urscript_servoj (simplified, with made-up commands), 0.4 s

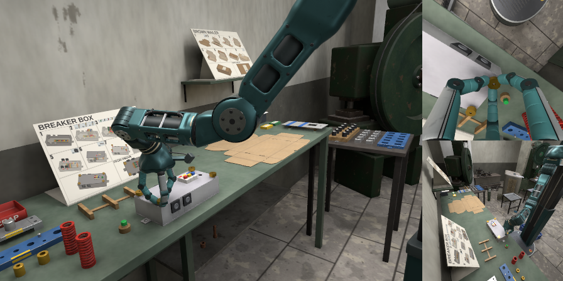R joints -34 31 63 -40 -104 -79, 492 189 75, 1 -1 -100, -28 96 -1, 16, tips 0 -15 150, 17 10 151, -13 8 150. Torso joints 824. Base. Camera -164 500 433, 77 -58 -27, -62 -79 -6
servoj([-0.5858, 0.5366, 1.1011, -0.6937, -1.8152, -1.3761])
rq_move(227)
set_thumb([0.000, -0.015, 0.150])
set_index([0.017, 0.010, 0.151])
set_middle([-0.013, 0.008, 0.150])
set_torso([0.824])
set_base([0.000, 0.000, 0.0000])

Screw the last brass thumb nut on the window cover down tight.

servoj([-0.5854, 0.5384, 1.0964, -0.6934, -1.8128, -1.3750])
rq_move(253)
set_thumb([0.000, -0.006, 0.146])
set_index([0.003, 0.000, 0.144])
set_middle([-0.002, 0.002, 0.144])
set_base([0.000, 0.000, -0.0001])
